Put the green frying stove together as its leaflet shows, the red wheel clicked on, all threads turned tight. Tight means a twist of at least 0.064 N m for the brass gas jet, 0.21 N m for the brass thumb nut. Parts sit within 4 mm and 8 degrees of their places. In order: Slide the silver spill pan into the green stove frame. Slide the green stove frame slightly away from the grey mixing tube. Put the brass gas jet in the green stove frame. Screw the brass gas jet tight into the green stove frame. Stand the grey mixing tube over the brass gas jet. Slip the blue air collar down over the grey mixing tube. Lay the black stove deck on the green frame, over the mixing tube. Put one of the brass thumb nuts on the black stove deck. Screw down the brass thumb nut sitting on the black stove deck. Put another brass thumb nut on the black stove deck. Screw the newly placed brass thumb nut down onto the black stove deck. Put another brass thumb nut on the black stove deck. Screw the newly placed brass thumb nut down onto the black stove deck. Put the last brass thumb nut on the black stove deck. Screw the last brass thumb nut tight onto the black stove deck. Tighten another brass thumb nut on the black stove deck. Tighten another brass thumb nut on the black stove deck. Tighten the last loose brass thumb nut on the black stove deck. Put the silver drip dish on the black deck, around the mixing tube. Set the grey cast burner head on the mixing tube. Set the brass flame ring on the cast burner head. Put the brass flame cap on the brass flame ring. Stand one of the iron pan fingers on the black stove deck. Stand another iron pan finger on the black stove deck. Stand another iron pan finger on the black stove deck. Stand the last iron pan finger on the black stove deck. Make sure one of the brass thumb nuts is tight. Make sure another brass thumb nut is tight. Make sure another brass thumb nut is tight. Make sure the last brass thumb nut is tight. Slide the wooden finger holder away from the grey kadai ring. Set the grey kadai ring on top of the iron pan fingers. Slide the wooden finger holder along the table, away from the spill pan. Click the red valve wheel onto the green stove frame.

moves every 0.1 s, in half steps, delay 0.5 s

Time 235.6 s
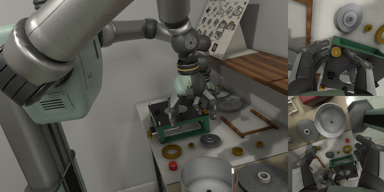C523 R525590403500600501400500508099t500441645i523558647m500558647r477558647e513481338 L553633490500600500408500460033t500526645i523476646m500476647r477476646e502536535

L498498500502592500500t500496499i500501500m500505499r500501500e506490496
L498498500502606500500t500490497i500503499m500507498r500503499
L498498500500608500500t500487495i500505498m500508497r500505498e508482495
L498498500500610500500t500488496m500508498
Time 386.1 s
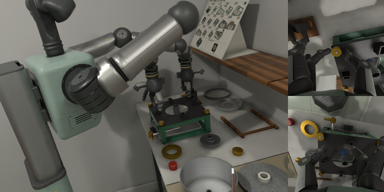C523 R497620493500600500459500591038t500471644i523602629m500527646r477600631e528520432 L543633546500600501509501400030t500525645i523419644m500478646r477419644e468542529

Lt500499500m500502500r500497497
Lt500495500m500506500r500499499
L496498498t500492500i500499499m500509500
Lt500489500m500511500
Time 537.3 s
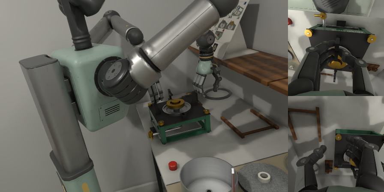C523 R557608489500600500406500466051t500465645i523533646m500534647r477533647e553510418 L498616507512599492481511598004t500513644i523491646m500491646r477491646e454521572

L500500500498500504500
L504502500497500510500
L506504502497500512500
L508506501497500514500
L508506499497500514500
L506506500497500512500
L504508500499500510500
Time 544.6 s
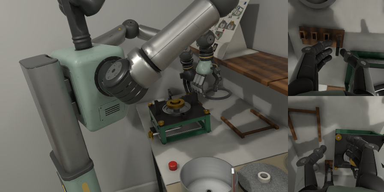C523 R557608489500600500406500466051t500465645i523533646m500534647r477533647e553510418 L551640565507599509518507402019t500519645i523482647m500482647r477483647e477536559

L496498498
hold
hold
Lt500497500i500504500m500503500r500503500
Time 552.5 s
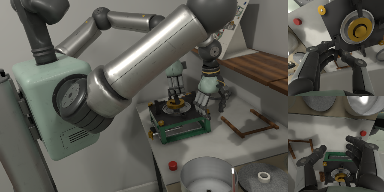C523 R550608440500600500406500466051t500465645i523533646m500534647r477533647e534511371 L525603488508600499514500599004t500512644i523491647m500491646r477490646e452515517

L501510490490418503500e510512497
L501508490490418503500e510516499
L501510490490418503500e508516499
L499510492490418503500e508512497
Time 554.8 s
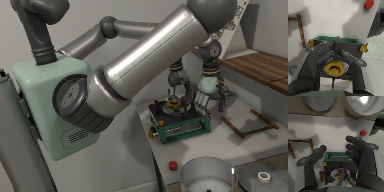C523 R549608440500600500406500466051t500465645i523533646m500534647r477533647e534511370 L528613481509599494402507479004t500512644i523491647m500491646r477490646e457525518

L495500508
hold
hold
hold
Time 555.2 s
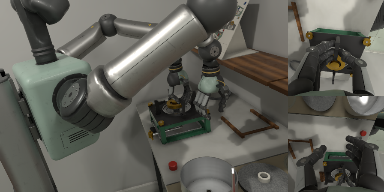C523 R549608441500600500406500466051t500465645i523533646m500534647r477533647e534511371 L526614489506600507403507479004t500512644i523491647m500491646r477490646e457520514

L498498498
L498502498502502500500
L498504500
L498506500
L498504498
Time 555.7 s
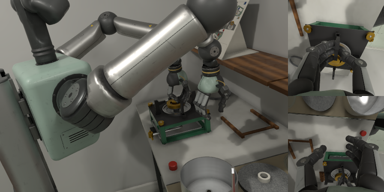C523 R549608441500600500406500466051t500465645i523533646m500534647r477533647e534511371 L526615492505599511403507478004t500512644i523491647m500491646r477490646e457520513

L498502494
L497500492
L498498494
L498498494
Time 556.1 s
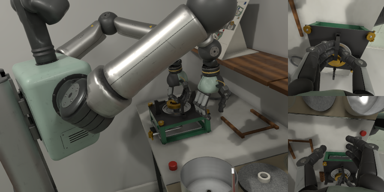C523 R549608441500600500406500466051t500465645i523533646m500534647r477533647e534511371 L526615491505599512403508479004t500512644i523491647m500491646r477490646e458521513

L498498494
hold
L496498500
hold
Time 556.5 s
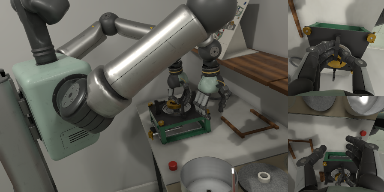C523 R549608441500600500406500466051t500465645i523533646m500534647r477533647e534511371 L526616490505599512403507479004t500512644i523491647m500491646r477490646e459521512

Lt500478489m500513494
hold
hold
hold
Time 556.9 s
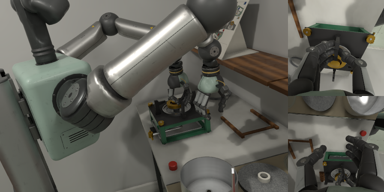C523 R549608441500600500406500466051t500465645i523533646m500534647r477533647e534511371 L526616490505599512403507479004t500512644i523491647m500491646r477490646e459521512

L498498502498500498500
L496500506492500499500
L495502508488500497500
L495504510486498497500
L495504510486498497500
L495506508486500497500
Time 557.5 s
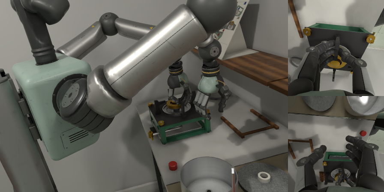C523 R549608441500600500406500466051t500465645i523533646m500534647r477533647e534511371 L526617490505599511403508479004t500512644i523491647m500491646r477490646e459521512

L495506508488500497500
L497506508490500497500
L496508506490500497500
L496508504492500499500
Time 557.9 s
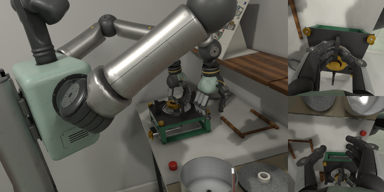C523 R549608441500600500406500466051t500465645i523533646m500534647r477533647e534511371 L526618492507600502403508477004t500512644i523491647m500491646r477490646e455524519

L496508502
L496506500498500500500
L496504498
hold
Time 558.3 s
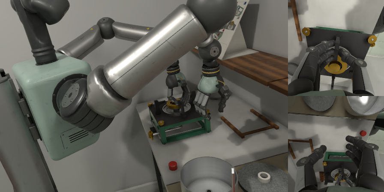C523 R549608441500600500406500466051t500465645i523533646m500534647r477533647e534511371 L526620493510599493403508477004t500512644i523491647m500491646r477490646e452527525

hold
Lt500486494i500508497m500508497r500507498
Lt500498499i500501499m500501499r500501499
Lt500501500i500499500m500499500r500499500
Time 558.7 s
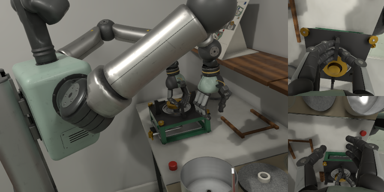C523 R549608441500600500406500466051t500465645i523533646m500534647r477533647e534511371 L525622493510599491403507477004t500512644i523491647m500491646r477490646e451528526

hold
L498500500t500501500i500499500m500499500r500499500
hold
Lt500504500i500496500m500496500r500496500
Lt500506500i500493500m500494500r500495500
Lt500506500r500495500
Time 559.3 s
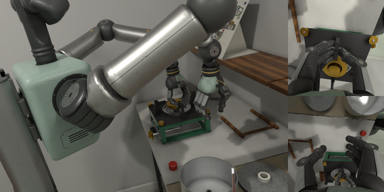C523 R549608441500600500406500466051t500465645i523533646m500534647r477533647e534511371 L525622493510599491403507477007t500514645i523489647m500489646r477489646e451528526

Lt500503500
hold
hold
L496488500
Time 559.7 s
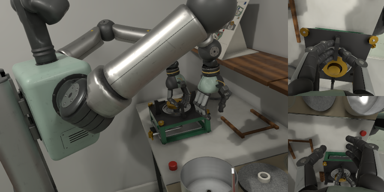C523 R549608441500600500406500466051t500465645i523533646m500534647r477533647e534511371 L525622493510599491403507477010t500515645i523488647m500488647r477488646e452528526

L496466500
L496458500
L496474500
L496492498
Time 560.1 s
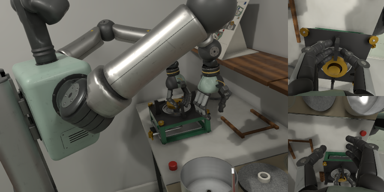C523 R549608441500600500406500466051t500465645i523533646m500534647r477533647e534511371 L525622493510599491403507477020t500520645i523482647m500482647r477483646e452528526

L498498500
hold
Lt500501501i500498500m500498501r500497501
Lt500512504i500486503m500487503r500483504
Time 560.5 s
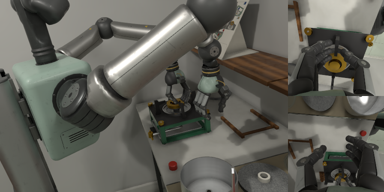C523 R549608441500600500406500466051t500465645i523533646m500534647r477533647e534511371 L525616493510599491403508477020t500520645i523482647m500482647r477483646e450526526

Lt500530506i500459503m500468505r500455503
Lt500546502i500435493m500453501r500431491
Lt500545497i500437486m500457497r500438485
Lt500532495i500452480m500470495r500460484
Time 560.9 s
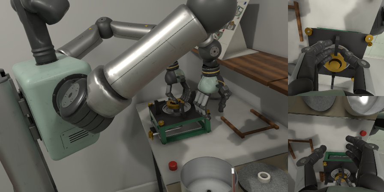C523 R549608441500600500406500466051t500465645i523533646m500534647r477533647e534511371 L525615493510599491403507477020t500520645i523482647m500482647r477482646e450525526

Lt500518495m500485496
Lt500511496i500487490r500487490
hold
L492490495502508500500t500500499m500502500
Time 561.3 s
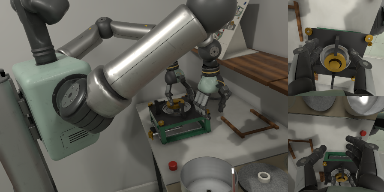C523 R549608441500600500406500466051t500465645i523533646m500534647r477533647e534511371 L525615493510599491403507477098t500556650i523425646m500441651r477422645e450525526

L479470479506526500500t500495500i500498498m500506500e495470488
L458464465508544499500t500491500m500509500e489458487
L431486451510554501500t500489500m500510500e485466493
L412518448510558505500t500490499m500510499
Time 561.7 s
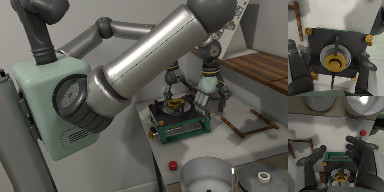C523 R549608441500600500406500466051t500465645i523533646m500534647r477533647e534511371 L525615493510599491403507477126t500574645i523399631m500426647r477401632e450525526

L411544460511560507500t500492499m500510499
L424560473509554507500t500494500m500510500
L449566483504540506500t500494500m500511500
L471554492502526504500t500494500m500511500
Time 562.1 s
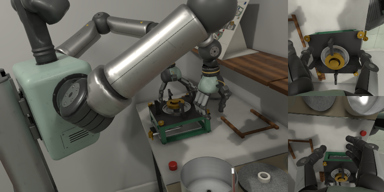C523 R549608440500600500406500466051t500465645i523533646m500534647r477533647e534511371 L517611486507600495400508506114t500567645i523398629m500435647r477398629e448518524

L488526497502512502500t500492500m500512500
Lt500492500m500511500
L496498500500500500500t500491500m500512500
Lt500491500m500512500
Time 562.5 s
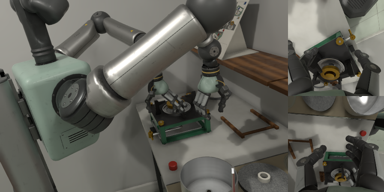C523 R549608441500600500406500466051t500465645i523533646m500534647r477533647e534511371 L501623479501600499410502544094t500559645i523397629m500447647r477398629e449520524

L498498500t500491500m500512500
Lt500491500m500505500
Lt500491500m500505500
Lt500491500
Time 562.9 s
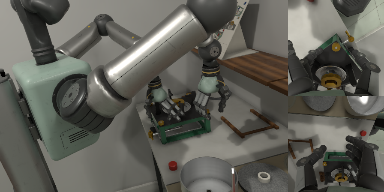C523 R549608441500600500406500466051t500465645i523533646m500534647r477533647e534511371 L499626479500600500413500549073t500551645i523397629m500461647r477398629e450522524

Lt500490500
Lt500499500m500503500
Lt500493499i500503502m500513497r500502502
Lt500498500i500500501m500501500r500499500
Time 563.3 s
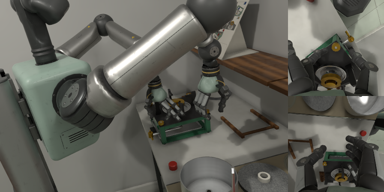C523 R549608441500600500406500466051t500465645i523533646m500534647r477533647e534511371 L500626479500600500413500549054t500542645i523397629m500470647r477398629e450522524

Lt500495500m500498500
Lt500496500i500498499
hold
hold
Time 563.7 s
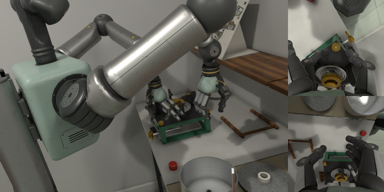C523 R549608441500600500406500466051t500465645i523533646m500534647r477533647e534511371 L500626479500600500413500549043t500535645i523398629m500475646r477398630e450522524

L498514500500488500500e506508498
L498528500500476500500r500498498e510518499
L498530502500474500500
L498526502500476500500
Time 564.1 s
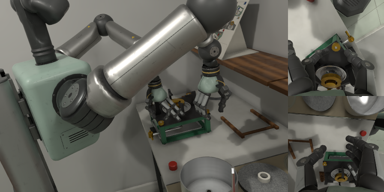C523 R549608441500600500406500466051t500465645i523533646m500534647r477533647e534511371 L500626479500600500413500549039t500531645i523397629m500473646r477399630e450522524

L498516500500486500500
hold
hold
L496498500
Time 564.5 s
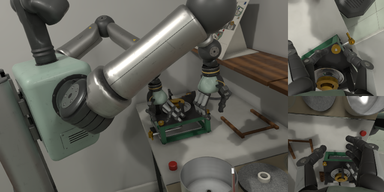C523 R549608441500600500406500466051t500465645i523533646m500534647r477533647e534512371 L500630479500600500408500539039t500530645i523397629m500473646r477399630e451523524

Lt500498500m500501500r500498498
Lt500495500m500505500
L496500500t500491500m500508500
Lt500489500m500511500r500498498
Lt500488500m500511500
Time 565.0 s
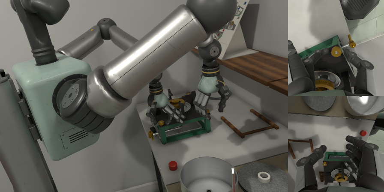C523 R549608441500600500406500466051t500465645i523533646m500534647r477533647e534512371 L500633479500600500405500531039t500530645i523397629m500473646r477399631e452527524

Lt500497499m500505499r500498498
Lt500490496i500503502m500517493r500501500
Lt500481491i500506505m500530485r500503503
Lt500477489i500506505m500534481r500506504
Lt500476489i500506505m500535481r500506504
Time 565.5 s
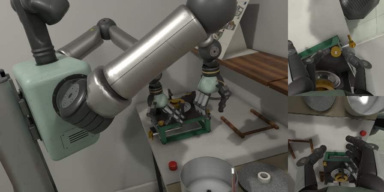C523 R549608441500600500406500466051t500465645i523533646m500534647r477533647e534512371 L500634479500600500405500531026t500523645i523397629m500479646r477399631e452527524

L498498500500502500500i500506505r500506504
L498498500500510500500i500507505r500507504
L498498500500516500500i500507505r500507504
L498498500500512500500r500507504
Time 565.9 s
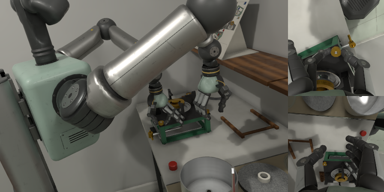C523 R549608441500600500406500466051t500465645i523533646m500534647r477533647e534512371 L500634479500600500405500531021t500520645i523401632m500482646r477403634e452527524

Li500505503r500507504
Lr500507504
hold
L498498500500504500500i500503502r500505502
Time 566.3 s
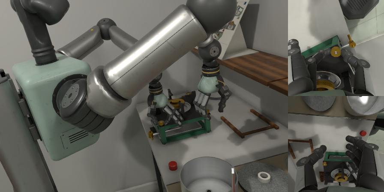C523 R549608441500600500406500466051t500465645i523533646m500534647r477533647e534512371 L500634479500600500406500534020t500520644i523407637m500482646r477409638e452527524

L498498500500514500500
L498498500500522498500
L498498500500516498500
Li500499499m500535482
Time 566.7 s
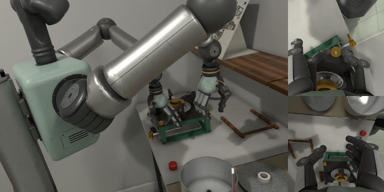C523 R549608441500600500406500466051t500465645i523533646m500534647r477533647e534512371 L500634479500600500408500538020t500520645i523414641m500482646r477419644e452527524

hold
hold
Li500502501
Lt500482493i500502501m500527488
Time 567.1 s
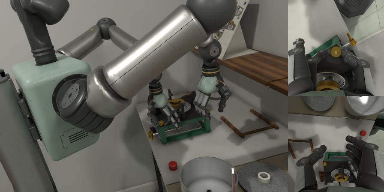C523 R549608441500600500406500466051t500465645i523533646m500534647r477533647e534512371 L500634479501600500412501547020t500520645i523416643m500482646r477423645e452526524

Lt500494498i500501500m500510497
L498498498t500501500i500499500m500500501
L498498498500504502500m500499500
hold
Lt500500499m500499499
L498500500500496500500t500502499m500497499
L498500500500476498500t500505500i500495497m500494500r500492496
L498498500500458498500t500506500i500494496m500493500r500486492e500506504
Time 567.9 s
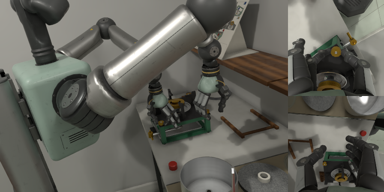C523 R549608441500600500406500466051t500465645i523533646m500534647r477533647e534512371 L500633479501600500412501548024t500522645i523415642m500481647r477423645e452526524

L496498502500468500500i500488491m500496500r500486492
L496500502500488500500t500502500i500491493m500499500r500484490
L496500500i500491493r500487491
Li500493495r500490493
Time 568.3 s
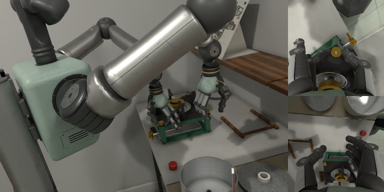C523 R549608441500600500406500466051t500465645i523533646m500534647r477533647e534512371 L500634479500600500411500545027t500523645i523415643m500478646r477423645e452527524

Lt500499500i500490491r500494495
L498498500t500495500m500504500
Lt500492500m500507500
Lt500489500m500510500
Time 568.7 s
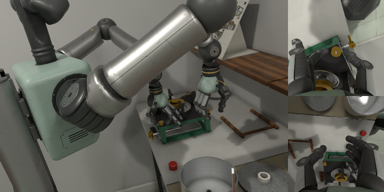C523 R549608441500600500406500466051t500465645i523533646m500534647r477533647e534511371 L500634479500600500404500527037t500528645i523408638m500474646r477406636e452527525

Lt500489500m500511500
Lt500498499i500499500m500503499r500498498
Lt500490495i500501502m500516493r500500499
Lt500481491i500505504m500528485r500503502
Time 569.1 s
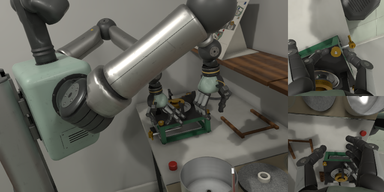C523 R549608441500600500406500466051t500465645i523533646m500534647r477533647e534511371 L500634479500600500404500528033t500526645i523400631m500475646r477399631e452527525

Lt500478489i500506505m500533482r500505504
Lt500476490i500506505m500533483r500505504
Lt500477490i500506505r500504503
L498498500500508500500i500506505r500503502
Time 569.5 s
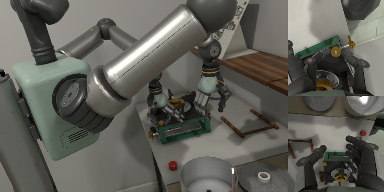C523 R549608441500600500406500466051t500465645i523533646m500534647r477533647e534511371 L500633479500600500404500528023t500521645i523397628m500480647r477400632e452527525

L500498500500518500500i500507505
Li500507504
L498498498500504500500i500506504r500502501
Li500507504r500502501
